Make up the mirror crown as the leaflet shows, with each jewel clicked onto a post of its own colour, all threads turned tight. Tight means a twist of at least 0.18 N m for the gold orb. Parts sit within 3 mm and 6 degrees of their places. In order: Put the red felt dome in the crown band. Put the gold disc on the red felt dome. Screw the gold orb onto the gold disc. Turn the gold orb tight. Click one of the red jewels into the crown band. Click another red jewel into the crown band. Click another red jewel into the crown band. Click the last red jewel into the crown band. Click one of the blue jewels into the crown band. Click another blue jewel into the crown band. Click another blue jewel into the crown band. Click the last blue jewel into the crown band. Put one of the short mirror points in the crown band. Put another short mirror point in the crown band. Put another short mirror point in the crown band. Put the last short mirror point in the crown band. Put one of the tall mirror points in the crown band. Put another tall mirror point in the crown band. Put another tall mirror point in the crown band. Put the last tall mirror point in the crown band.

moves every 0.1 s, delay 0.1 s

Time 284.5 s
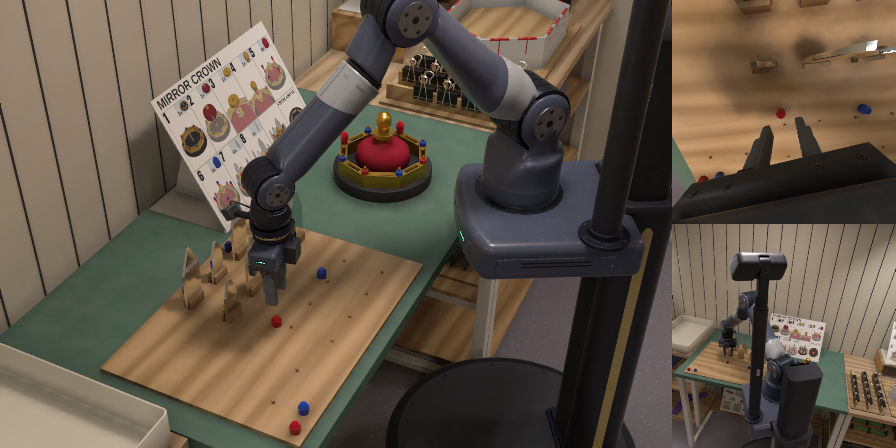C536 R471762561501600501527498596034e523641586

R501511501
R501506501
hold
hold
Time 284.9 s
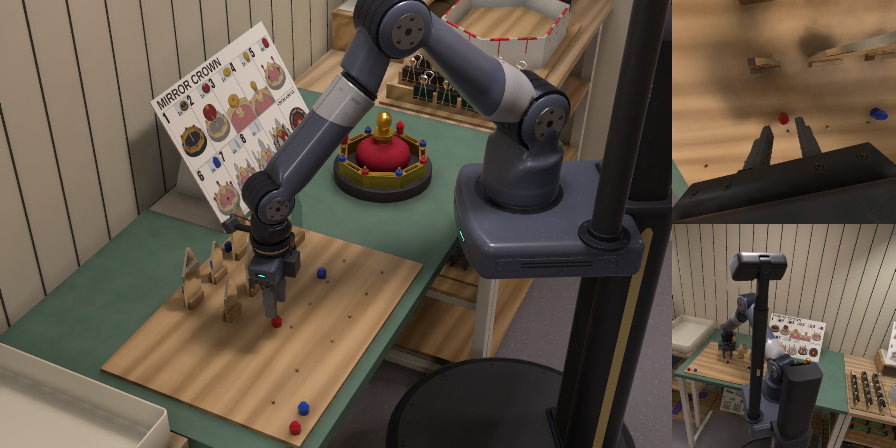C536 R471767560500600501527499596034e520644584

hold
hold
hold
R501498502
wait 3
R501504501
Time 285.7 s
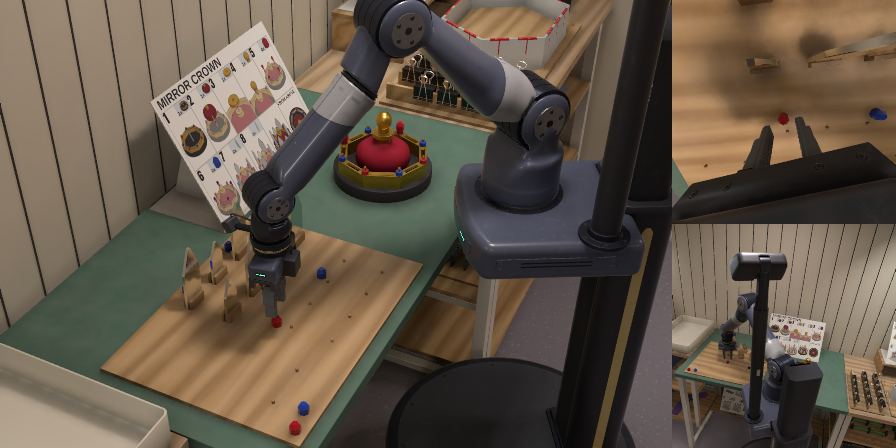C536 R471767561500600501527499596034e521644585

R501509501
R501514501
R501516501
R501514501
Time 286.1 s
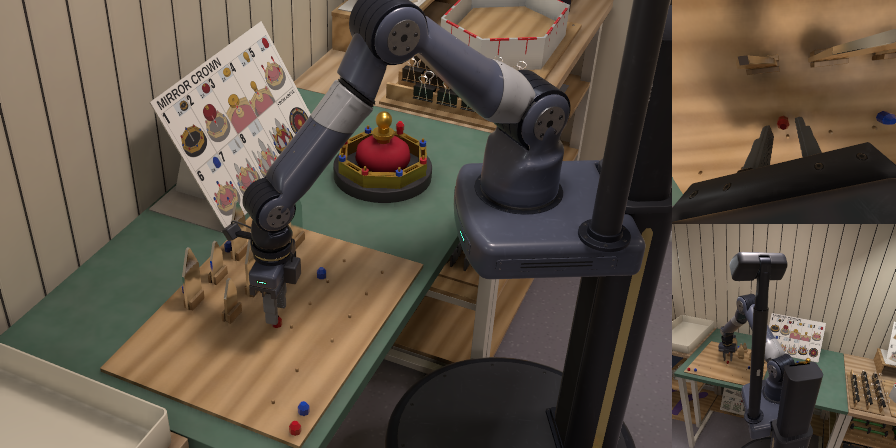C536 R471772561500600501527499596034e519646584

R501509501
R501504501
hold
hold
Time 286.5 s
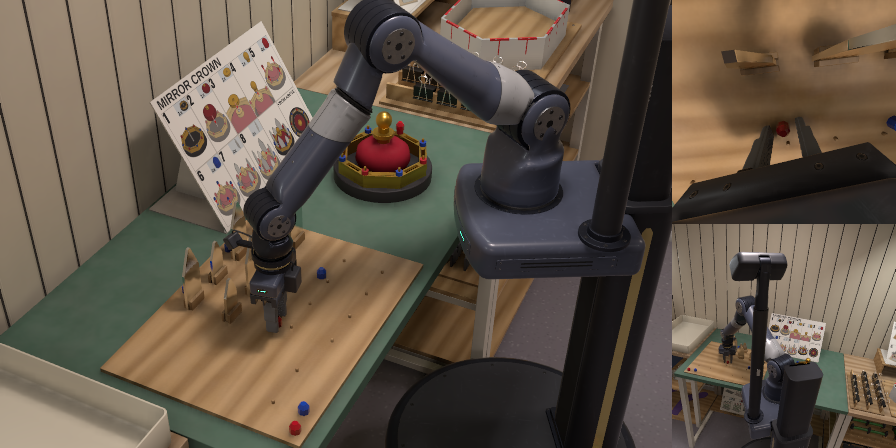C536 R471776561500600501527499596034e517649583

R501499501500499500466
hold
hold
hold
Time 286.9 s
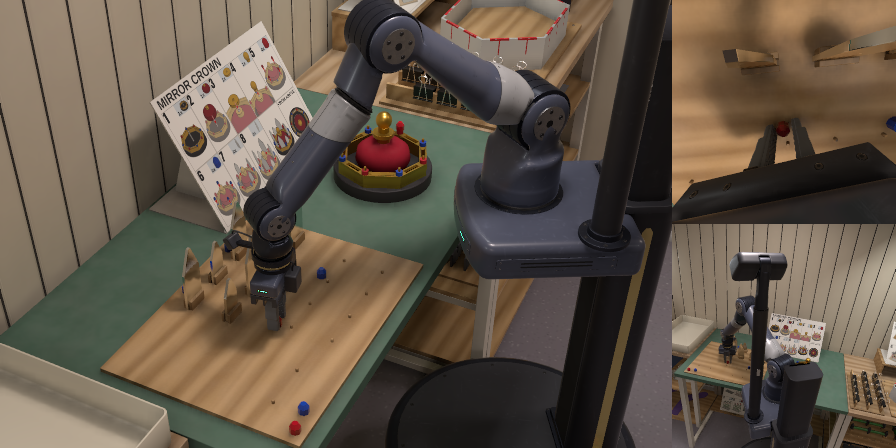C536 R471776561500600501526499596017e517649583

hold
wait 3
R501493500
R502486502
R505479510500501500500
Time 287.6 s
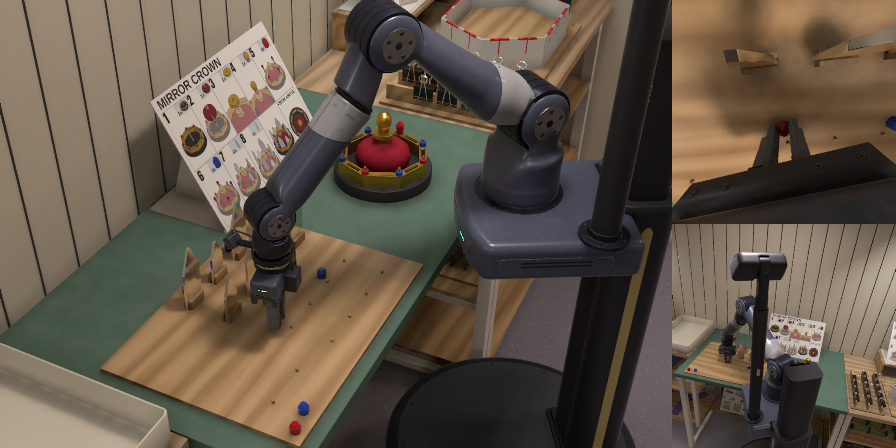C536 R471775560500600501526499596017e517648583

R508474521500503500500
R514476534500509500500
R518480544500516500500
R520485549500519500500
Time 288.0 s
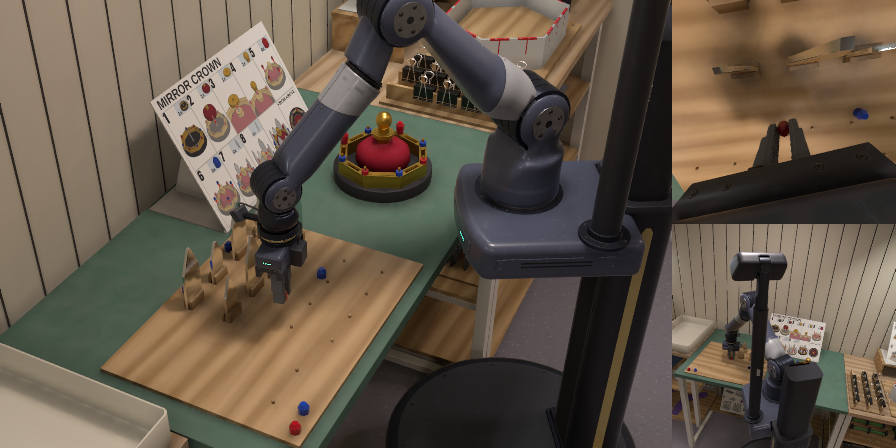C536 R475765569500600501533499594017e522639589

R520489550500519500500
R521490550500518500500
R521490550500518500500
R521490551501518500500
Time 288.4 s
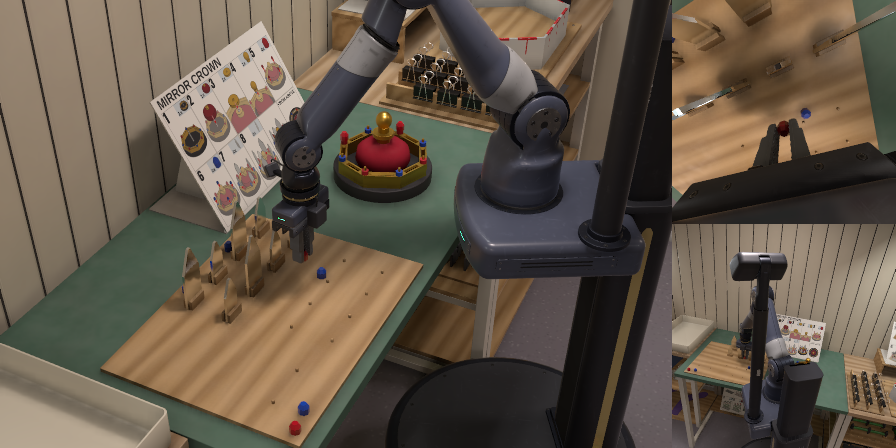C536 R484760590500600500558500581017e528630602

R521489551501517500500
R521489551501517500500
R521490551500517500500
R520490551500517500500
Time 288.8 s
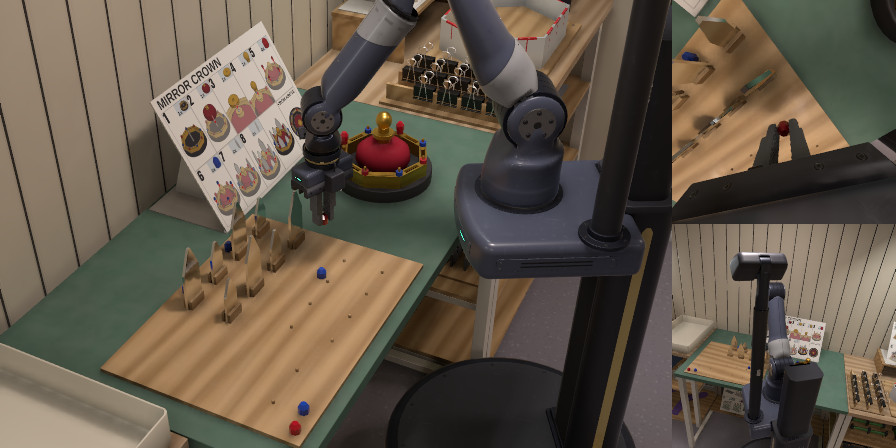C536 R493755613499600500578500563017e536623614

R520489551501518500500
R520490550501518500500
R520491549501518499500
R519491549501519499500
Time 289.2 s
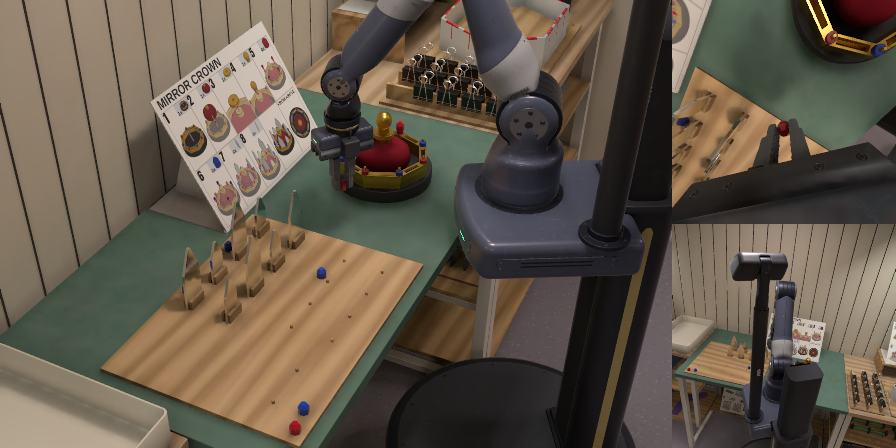C536 R503750638499600500593501536017e546618628

R519492548500518500500
R518497545500515500500
R516504541501512500500
R510511527501507499500
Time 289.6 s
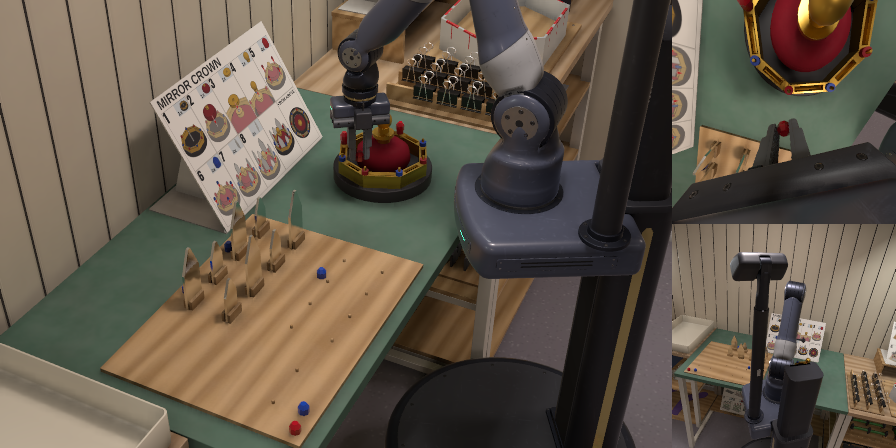C536 R511748656499600499599501514017e551618635

R505515514
R501514505
R500511501
R500506500
